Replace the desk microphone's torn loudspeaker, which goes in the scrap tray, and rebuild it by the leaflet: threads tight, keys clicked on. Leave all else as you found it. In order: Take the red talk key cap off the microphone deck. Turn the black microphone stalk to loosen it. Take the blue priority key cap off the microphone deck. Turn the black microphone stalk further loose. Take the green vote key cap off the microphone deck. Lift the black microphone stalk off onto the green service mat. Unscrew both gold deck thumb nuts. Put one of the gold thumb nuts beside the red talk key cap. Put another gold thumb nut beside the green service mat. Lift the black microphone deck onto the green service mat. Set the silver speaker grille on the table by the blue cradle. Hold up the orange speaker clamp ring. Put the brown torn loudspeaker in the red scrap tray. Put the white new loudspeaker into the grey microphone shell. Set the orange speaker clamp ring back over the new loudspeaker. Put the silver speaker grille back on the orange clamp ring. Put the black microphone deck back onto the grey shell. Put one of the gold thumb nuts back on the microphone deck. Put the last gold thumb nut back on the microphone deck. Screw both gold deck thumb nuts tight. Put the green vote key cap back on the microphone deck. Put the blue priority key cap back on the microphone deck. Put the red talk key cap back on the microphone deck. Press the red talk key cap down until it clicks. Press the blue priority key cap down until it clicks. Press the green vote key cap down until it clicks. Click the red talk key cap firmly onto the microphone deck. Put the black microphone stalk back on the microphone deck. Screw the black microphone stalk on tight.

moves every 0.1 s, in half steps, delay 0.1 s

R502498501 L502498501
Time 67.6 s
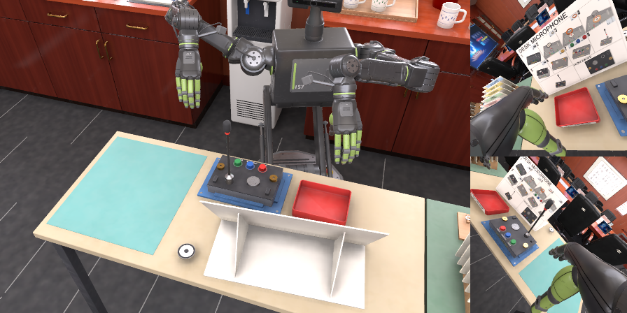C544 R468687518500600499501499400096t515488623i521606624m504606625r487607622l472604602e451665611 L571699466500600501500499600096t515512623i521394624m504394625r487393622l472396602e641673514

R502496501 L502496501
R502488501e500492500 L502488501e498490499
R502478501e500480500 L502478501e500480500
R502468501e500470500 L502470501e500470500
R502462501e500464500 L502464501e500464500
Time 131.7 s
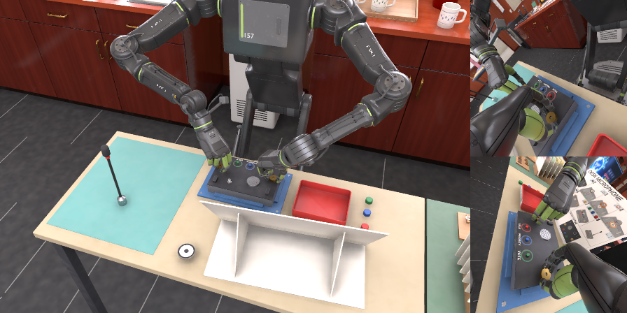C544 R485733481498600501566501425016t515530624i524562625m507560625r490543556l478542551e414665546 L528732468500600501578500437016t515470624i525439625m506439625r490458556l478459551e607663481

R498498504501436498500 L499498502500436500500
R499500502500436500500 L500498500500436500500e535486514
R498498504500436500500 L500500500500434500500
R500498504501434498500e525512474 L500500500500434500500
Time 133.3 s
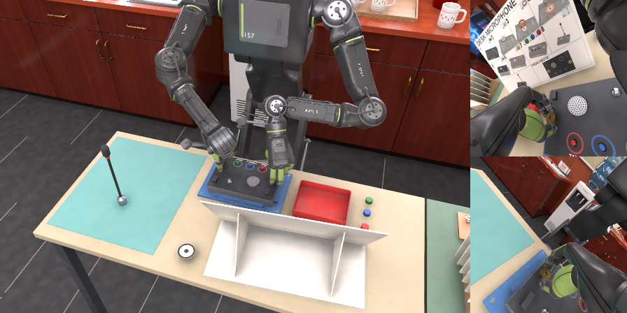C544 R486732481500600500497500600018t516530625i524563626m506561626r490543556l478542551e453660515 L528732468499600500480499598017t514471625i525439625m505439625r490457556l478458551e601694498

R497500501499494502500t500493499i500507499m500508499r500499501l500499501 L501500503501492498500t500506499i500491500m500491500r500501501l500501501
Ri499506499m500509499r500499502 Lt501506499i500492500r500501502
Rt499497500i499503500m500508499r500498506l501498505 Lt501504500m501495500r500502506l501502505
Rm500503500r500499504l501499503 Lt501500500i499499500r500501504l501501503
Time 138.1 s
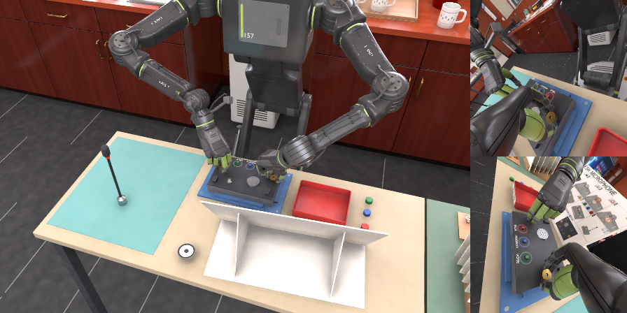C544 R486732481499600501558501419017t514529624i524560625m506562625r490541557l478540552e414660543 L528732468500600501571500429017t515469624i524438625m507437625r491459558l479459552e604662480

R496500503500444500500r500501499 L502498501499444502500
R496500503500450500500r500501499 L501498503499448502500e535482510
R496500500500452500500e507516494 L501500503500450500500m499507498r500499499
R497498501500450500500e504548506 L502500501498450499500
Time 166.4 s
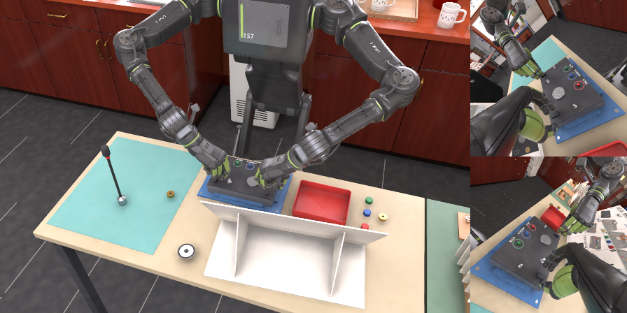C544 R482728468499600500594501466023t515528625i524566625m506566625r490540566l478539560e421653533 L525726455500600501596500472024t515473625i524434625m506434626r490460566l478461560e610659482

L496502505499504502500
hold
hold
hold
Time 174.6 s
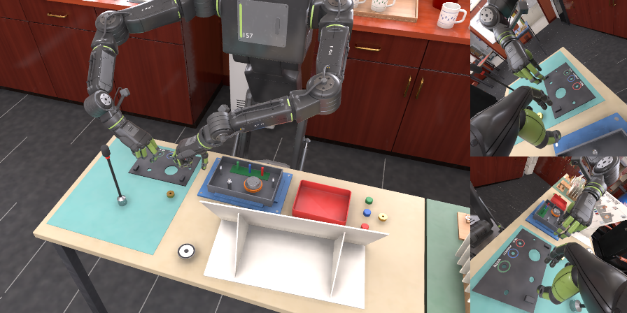C544 R426727489500600505591502459049t515515625i524579626m506579626r490540566l479539559e402652564 L468724477501600505597500476059t515490625i524416626m506416626r490460566l479461560e564660477

R616496471497522501500e511494468 L617496469501478498500e614484492
R624498468497524501500e518490453 L624498468498476499500e615486501
R627498470497524501500 L630498469498476499500e620484513
R628496468497524501500 L630498469498476499500e618484523
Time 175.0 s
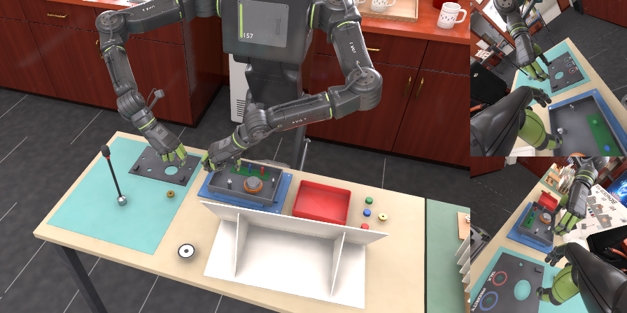C544 R450726482501600504583502444052t515513625i524580626m506580626r490540566l479539559e404649556 L493723470501600504600499492067t515495625i524413625m506413626r490460566l479461560e589655475

R625496469497526501500 L628498468498476499500e607488531
R623498470497526501500e555482417 L624498468498476499500e601490539
R620496471497524501500 L621498469498478499500e594488545
R615498472497522501500 L613498472498480499500e584484547
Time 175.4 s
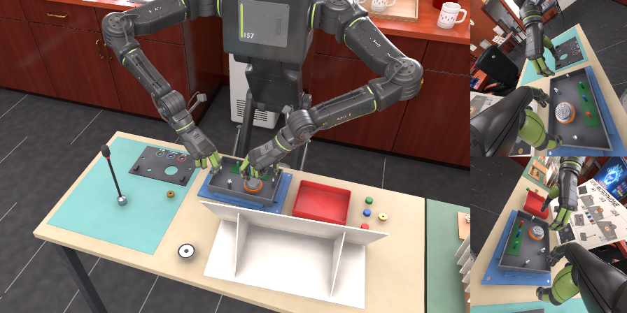C544 R475726475500600502573501432052t515513625i524580626m506580626r490540566l479539559e414644539 L518723463501600503600499509067t515495625i524413625m506413626r490460566l479461560e614652482

R605498474497522501500 L605498474498480499500
R591498477497520501500 L593498477498482499500
R576496480498518499500 L575498482500484500500
R558500485498514499500 L557498487500488500500
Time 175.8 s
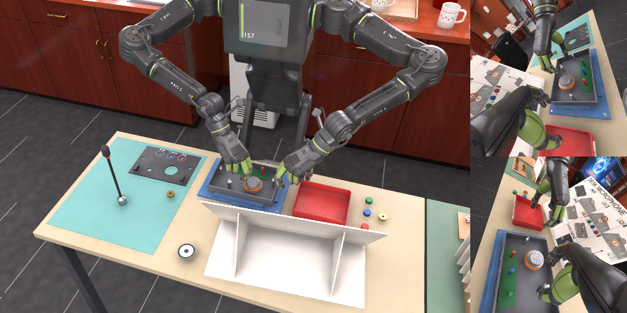C544 R502726468499600501560501420052t515513625i524580626m506580626r490540566l479539559e428649526 L544723455500600501597500526067t515495625i524413625m506413626r490460566l479461560e631649493

R538508489498508499500 L537498491498492499500
R521514497498504499500 L520498494
R509514500 L507498499
R501510503
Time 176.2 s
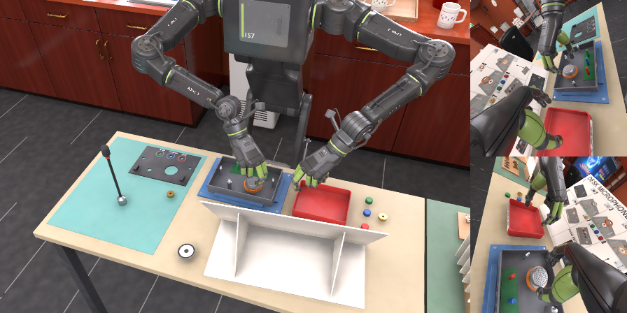C544 R511727465500600501555501416052t515513625i524580626m506580626r490540566l479539559e435653522 L553723453500600501595500532067t515495625i524413625m506413626r490460566l479461560e637648497

R496504503
hold
hold
hold
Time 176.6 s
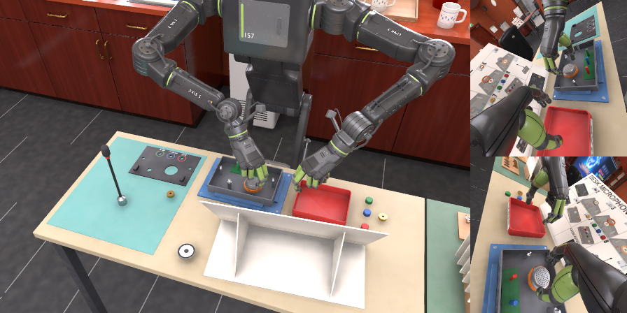C544 R512729465500600500554500416052t515513625i524580626m506580626r490540566l479539559e436655522 L554723453500600501595500532067t515495625i524413625m506413626r490460566l479461560e637648497

hold
hold
R496498503 L496498503
R495498502 L495498502
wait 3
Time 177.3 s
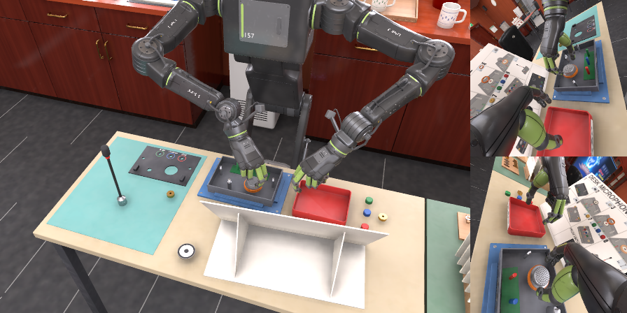C544 R511729465500600500554500416052t515513625i524580626m506580626r490540566l479539559e435655522 L554723453500600501595500532067t515495625i524413625m506413626r490460566l479461560e636648497

R499502502
R499506502
R499512502
R498516504 L498496504
R500514504
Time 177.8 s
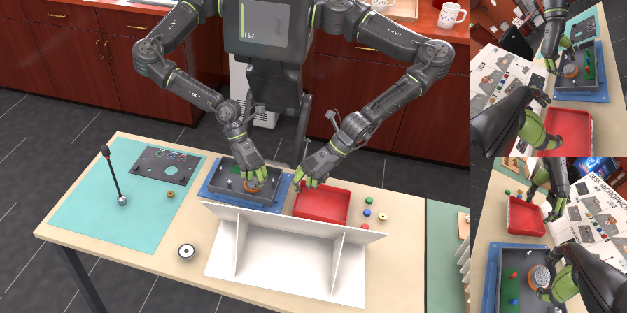C544 R511731465500600500554500416052t515513625i524580626m506580626r490540566l479539559e436656522 L554723453500600501595500532067t515495625i524413625m506413626r490460566l479461560e636648497

R499508502t500507500i500495500m500495500
R499504502
Rt500507500i500495500m500495500
Rt500505500i500494500m500495500
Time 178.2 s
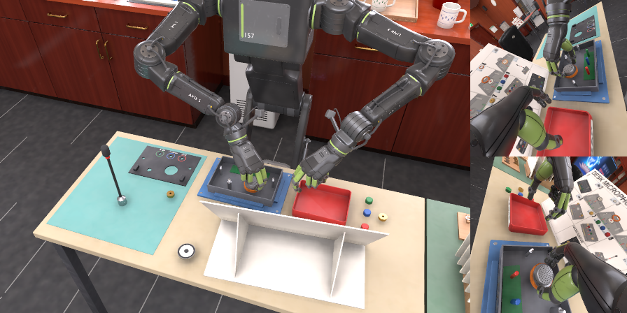C544 R511734465500600500554500416044t515518625i524577626m506576626r490540566l479539559e436658522 L553723453500600501595500532067t515495625i524413625m506413626r490460566l479461560e636648497

Rt500504500i500494500m500495500
Rt500504500i500494500m500495500
Rt500503499i500498499m500499499
Rt501509498i499497499m500497499r500500498l500500499
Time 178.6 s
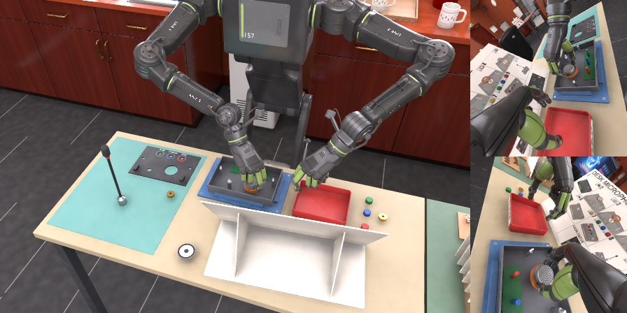C544 R511734465500600500554500416036t515521625i524572626m506572626r490540566l479539559e436658522 L554723453500600501595500532067t515495625i524413625m506413626r490460566l479461560e636648497

Rt501515497i499495499m500495498r500500497l500500497
R499494502t501515497i499493499m500493498
R499488502t501515497i499492499m500492498r500500497
R499480502i499491498r500500497l501501498
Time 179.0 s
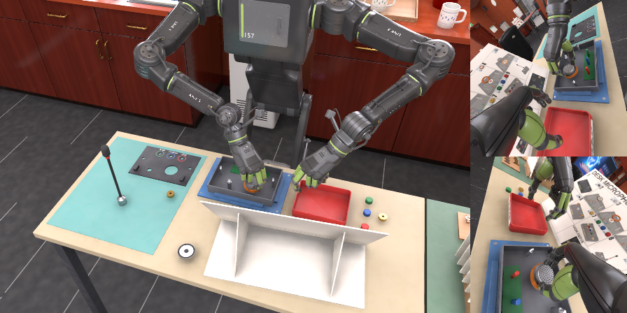C544 R511734465500600500554500416034t515523624i524572626m506572625r490540564l479539557e436658522 L554723453500600501595500532067t515495625i524413625m506413626r490460566l479461560e636648497

R498472504l501501498e498474495
R498466504r500500497l501501498e498472495
R499468502l500500498
R499476502r500500497l500500498
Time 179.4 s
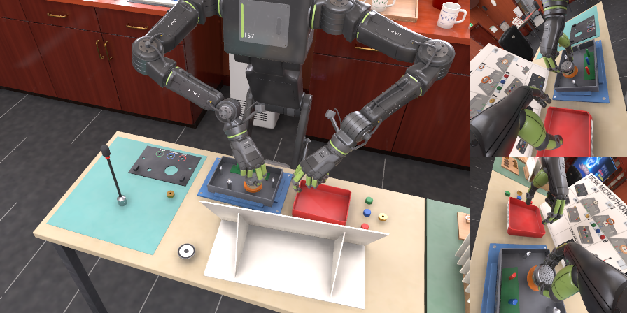C544 R511728465500600500554500416034t515522624i524571625m506571625r490540561l479540555e435653522 L553723453500600501595500532067t515495625i524413625m506413626r490460566l479461560e636648497

hold
Rr500501498l500501498
R499496502
hold
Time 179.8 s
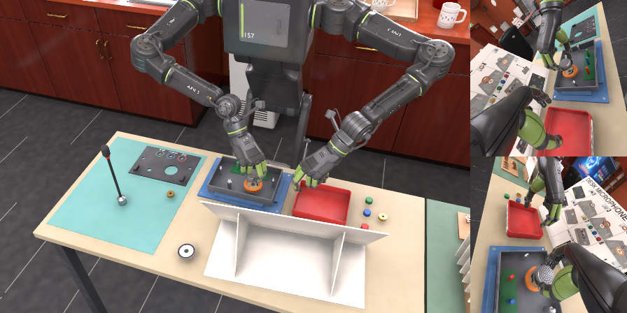C544 R511726465500600500554500416034t515522624i524571625m506571625r491541558l479541552e435652522 L554723453500600501595500532067t515495625i524413625m506413626r490460566l479461560e636648497

R496496503r499501499l500501499 L496498503
R486492498 L485498508
R471488491 L467498513
R446490483r500502499 L443498522
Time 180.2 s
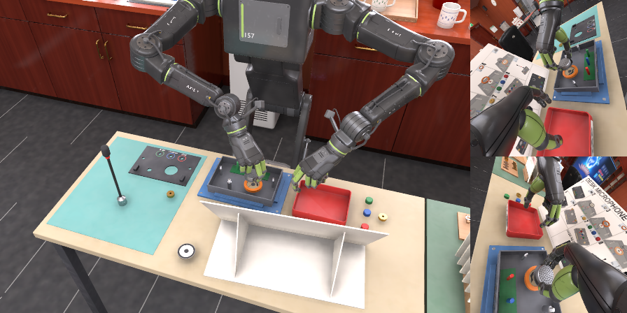C544 R510725465500600500554500416034t515522624i524571625m506571625r490542557l478542551e434651522 L552723453500600501595500532067t515495625i524413625m506413626r490460566l479461560e636648497

R425496476 L423496528e456502462
R413498470 L407496533
R404498468 L399496536
R404500468e476484518 L401498537
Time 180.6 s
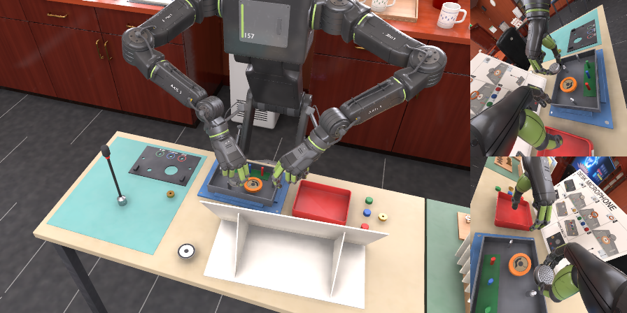C544 R495724459500600500554500416034t515522624i524571625m506571625r490543556l478542551e428648526 L537723458500600501595499532067t515495625i524413625m506413626r490460566l479461560e627649489

R409504468e482496516 L407500533
R422516472 L422510529
R439532480 L440520525
R461542488499500502500 L465530514
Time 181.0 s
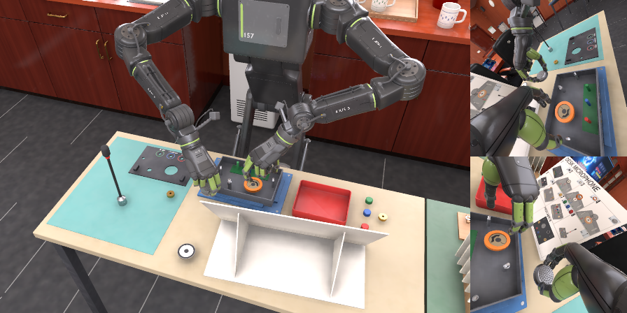C544 R476726452500600500554500416034t515522624i524571625m506571625r490543556l478542551e423648530 L517724465501600501595499532067t515495625i524413625m506413626r490460566l479461560e613654481

R482548496 L486534507
R497550501 L498530504
R501546503 L503522504
R501532503
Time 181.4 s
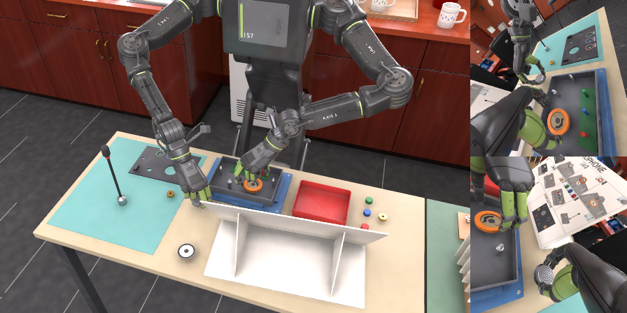C544 R470737450499600500554500416034t515522624i524571625m506571625r490543556l478542551e424656530 L512731467500600501595499532067t515495625i524413625m506413626r490460566l479461560e608659481

R501520503t501511498i499494499m500495499
R501508503t500504500i500498500m500498500 L499498502
R501502503t500499500i500501500m500501500 L499498502
Rt500497500i500503500m500503500
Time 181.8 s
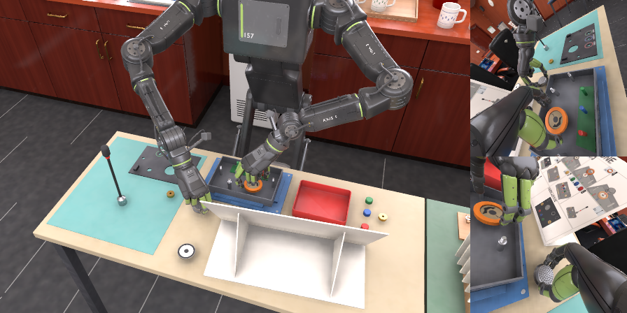C544 R470742450499600500554500416035t515522625i524571626m506572626r490543556l478542551e426659530 L512732467500600501595499532067t515495625i524413625m506413626r490460566l479461560e608660481

R501498503t500495500i500505500m500505500
Rt500491500i500509500m500509500r500498504l500498504
Rt500494500i500507500m500506500r500499503l500499503
Ri500504500r500498507l501498506
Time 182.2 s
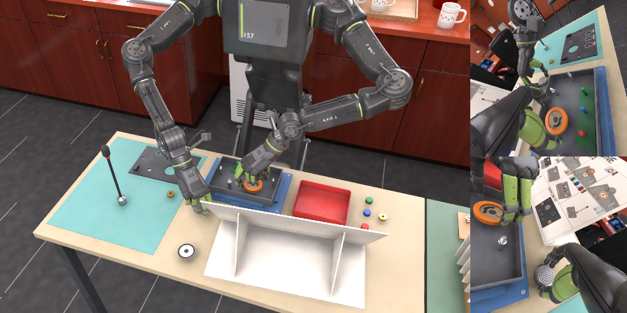C544 R470743450499600500554500416045t515516625i524577626m506577626r490543556l478542551e426659530 L512732467500600501595499532067t515495625i524413625m506413626r490460566l479461560e608660481

Rr500499504l500500503
Rr500500504l500500503
R503498504r500500502l500500502 L502498501
Rr500500502
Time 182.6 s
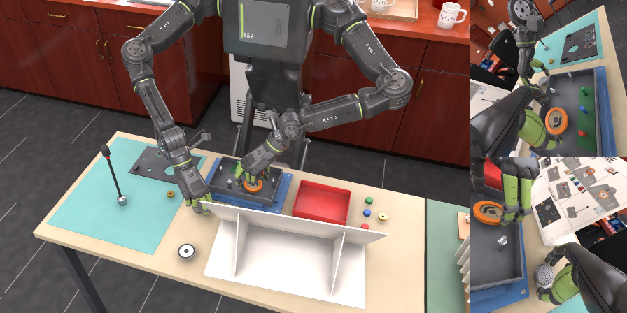C544 R470743450499600500554500416053t515513625i524581626m506580626r490541563l478540557e426659530 L512732467500600501595500532067t515495625i524413625m506413626r490460566l479461560e608660481

hold
Rr500500502l500500501
Rr500499501
Rr500499501l500499501 L501500503
L501506503
L501512503
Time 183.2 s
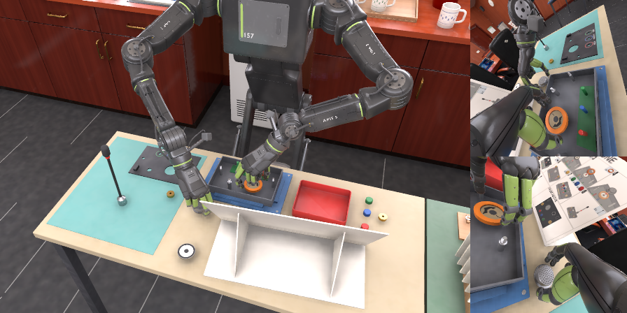C544 R470743450499600500554500416053t515513625i524581626m506580626r490540566l478540559e426659530 L512733467500600501595500532067t515495625i524413625m506413626r490460566l479461560e608660481

Rl501500500 L498516504
L498516504
L501512503
L501506503t500495500i500506500m500505500
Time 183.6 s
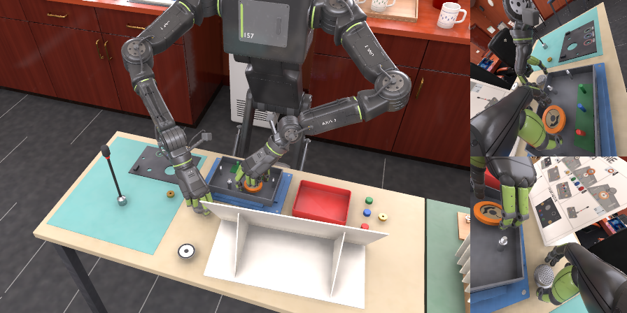C544 R470743450499600500554500416053t515513625i524581626m506580626r490540566l479539559e426659530 L512736467500600501595499532067t515495625i524413625m506413626r490460566l479461560e607662481

L499502502
L499500502i500506500m500505500
Lt500496500i500505500m500505500
Lt500496500i500505500m500506500
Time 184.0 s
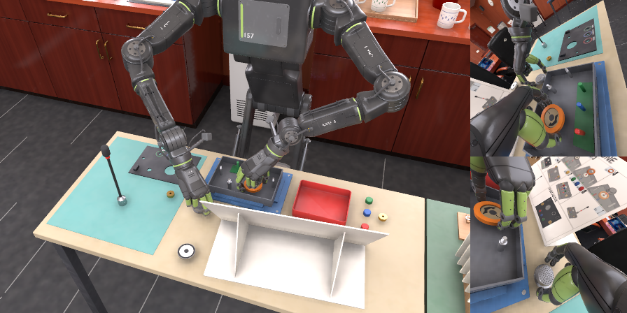C544 R470743450499600500554500416053t515513625i524581626m506580626r490540566l479539559e426659530 L512737467500600501595499532057t515490625i524418625m506417626r490460566l479461560e607663481

Lt500496500i500505500m500506500
Lt500501500i500499500m500502500
Lt500495500i499502500m500502499l500500499
Lt501489499i499505499m500504498r500500497l500500498
Lt501484498i499507499m500507498l501500497
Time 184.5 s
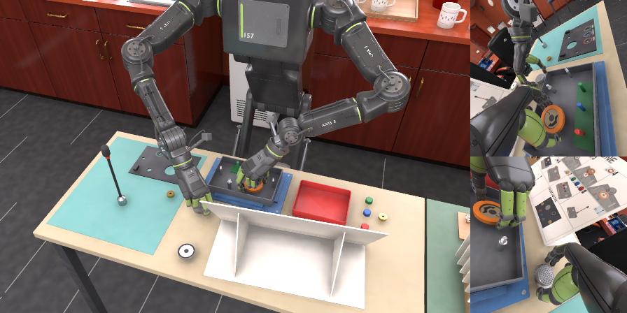C544 R470743450499600500554500416053t515513625i524581626m506580626r490540566l479539559e426659530 L512737467500600501595500532054t515490625i524420625m506421626r490460566l479461560e607663481

Lr500500497
L501494503t500485498i500508499m500508498r500500497l501499497
L501484503r500500497
L499474502r500500497l500500498
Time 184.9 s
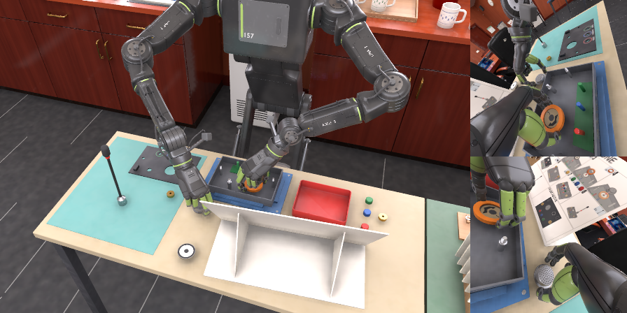C544 R470743450499600500554500416053t515513625i524581626m506580626r490540566l479539559e426659530 L512737467500600501595499532051t515487624i524421625m506422625r490460562l479461556e607663481

L499464502r500500497l500500498
L501458503
L501462503m500508499r500499497l500499498e503476495
L499470502e498482495
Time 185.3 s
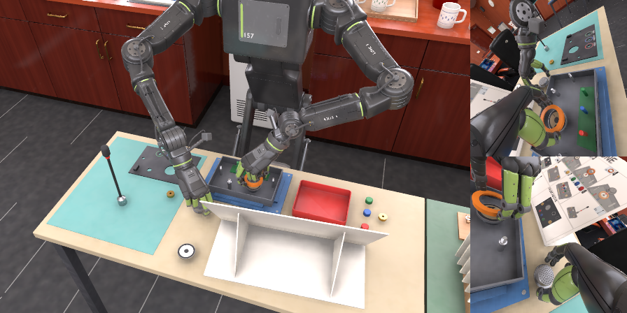C544 R470743450499600500554500416053t515513625i524581626m506580626r490540566l479539559e426659530 L512730467500600501595500532051t515488624i524422625m506422625r490460559l479460554e608659481

L498484504e497490496
Lr499499499l500499499
L501498503
hold
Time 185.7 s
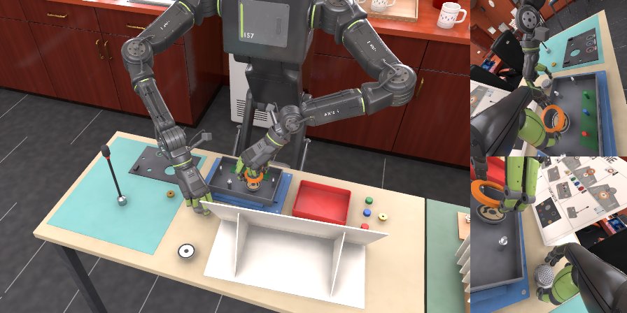C544 R470743450499600500554500416053t515513625i524581626m506580626r490540566l479539559e426659530 L512727467500600501595500532051t515488624i524422625m506422626r490459557l479460552e609657480

R501494503 L502496501t501485498r500498499l500499499
R501482503e500486496 L512488499
R498466504 L526478497
R500448504 L548480492
R505438504t500497500i500503500m500503500 L570486487
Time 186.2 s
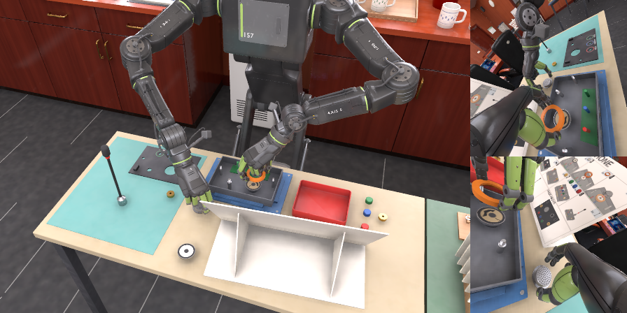C544 R470739450499600500554500416053t515513625i524581626m506580626r490540566l479539559e425656530 L515725466500600501595499532051t515488624i524422625m506422626r490457556l478458551e611655481

R521438508 L592492484
R539448516 L606496482
R562470527e512472484 L618498476
R584488533 L626498473
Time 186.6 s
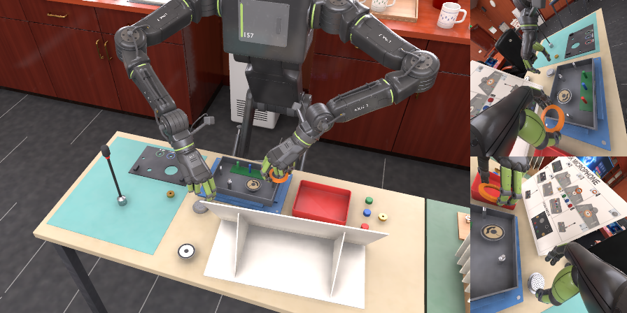C544 R473728451499600499554500416057t515511625i524583626m506583626r490540566l479539559e423649530 L531723463500600501595500532051t515488624i524422625m506422626r490457556l478458551e627651489

R597496539 L633498472
R600496541 L635500473
R597498539 L632498474
R588500535 L627498476
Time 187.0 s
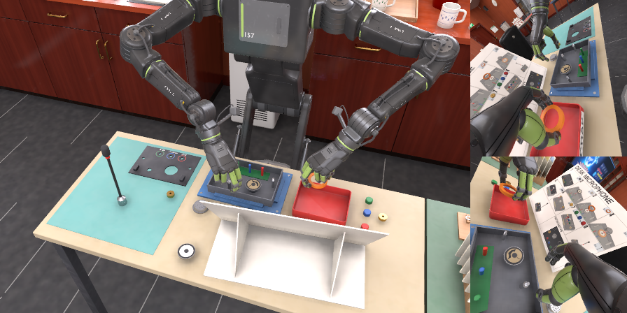C544 R495725459499600500554500416058t515510625i524583626m506583626r490540566l479539559e428648526 L563723456500600501595500533051t515488624i524422625m506422626r490457556l478458551e642647504

R567504527e534514479 L619498477
R545510521 L608496478
R523522513 L593496482
R508530506 L576496485
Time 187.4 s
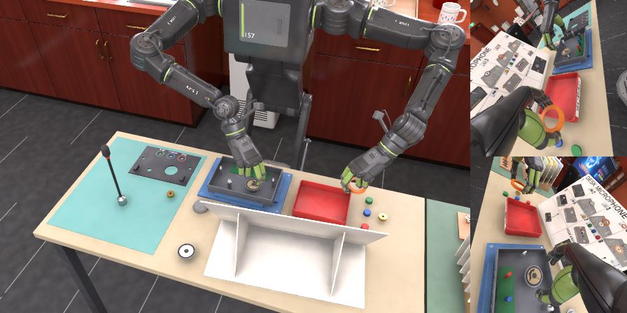C544 R510727465499600500554500416058t515510625i524583626m506583626r490540566l479539559e435651521 L590723450499600501595500533051t515488624i524422625m506422626r490457556l478458551e649645514

R498528504 L553498492
R496520503 L533498496
L516498499
R499502502
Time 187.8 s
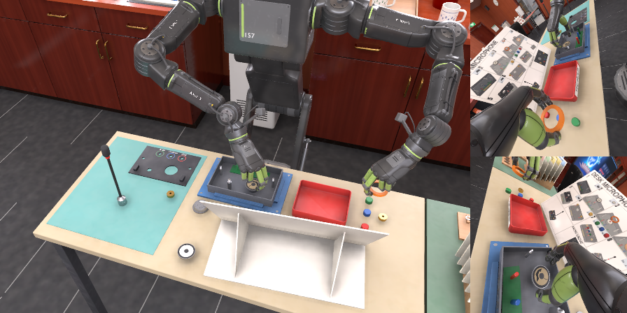C544 R511732465499600500554501416058t515510625i524583626m506583626r490540566l479539559e436656521 L602723447499600501595500532051t515488624i524422625m506422626r490457556l478458551e650644516

hold
hold
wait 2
L496496503
hold
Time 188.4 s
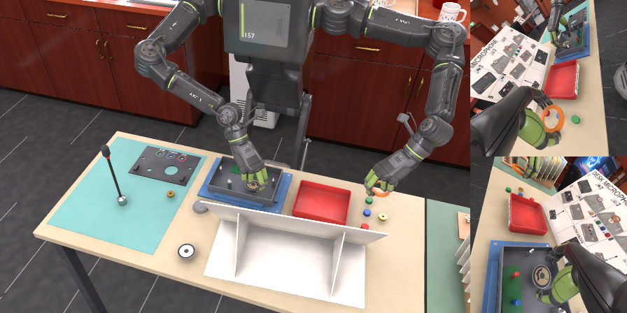C544 R511733465499600500554500416058t515510625i524583626m506583626r490540566l479539559e437656521 L603723447500600501595500532051t515488624i524422625m506422626r490457556l478458551e650644516

hold
hold
R499502502 Lt502485498i498508499
R499506502
R498512504
